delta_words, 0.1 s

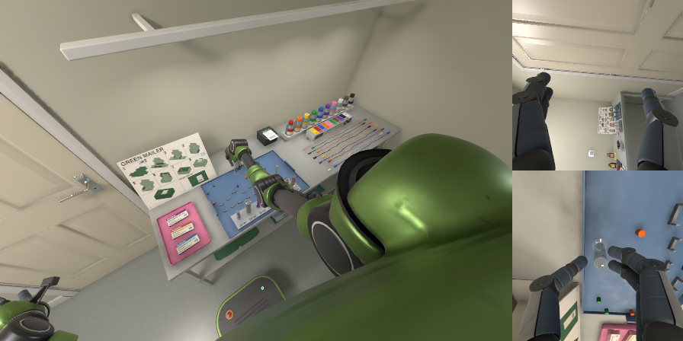R -134 826 683, 0 100 0, 69 0 -72, 30, tips 0 -24 145, 12 23 147, -12 23 147. L -641 511 23, -92 0 39, 0 100 0, 126, tips 0 75 145, 12 -74 147, -12 -74 147. Base. Head -33 52. Camera 899, 0 79 62, 100 0 0

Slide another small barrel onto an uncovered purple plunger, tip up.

R down 1 tipaway 0 open 1t500500500i500501500m500500500 L right 0 tipaway 0 B500500500
